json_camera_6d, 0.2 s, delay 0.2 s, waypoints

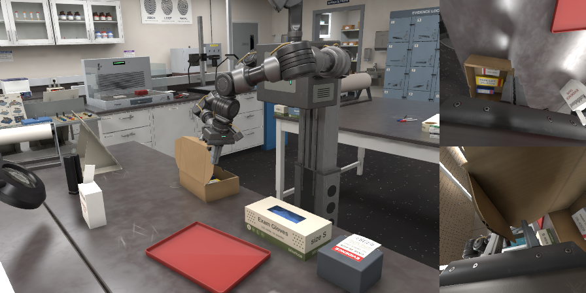R -70 -8 1422, -25 29 -92, 7 96 29, 37. L -20 50 1255, -19 90 40, -85 5 -53, 2. Base. Camera 582, -4 -96 -28
{"right": {"position": [-0.070, -0.008, 1.422], "rotation": [-0.966, -0.008, 0.259, 0.069, 0.955, 0.287], "gripper": 0.037}, "left": {"position": [-0.020, 0.050, 1.255], "rotation": [0.492, 0.441, -0.751, -0.848, 0.050, -0.527], "gripper": 0.002}, "base": [0.000, 0.000, 0.000]}

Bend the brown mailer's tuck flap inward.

{"right": {"position": [-0.075, 0.008, 1.423], "rotation": [-0.967, -0.011, 0.255, 0.067, 0.952, 0.298], "gripper": 0.036}, "left": {"position": [-0.019, 0.049, 1.255], "rotation": [0.482, 0.449, -0.752, -0.854, 0.052, -0.517], "gripper": 0.000}, "base": [0.000, 0.000, 0.000]}
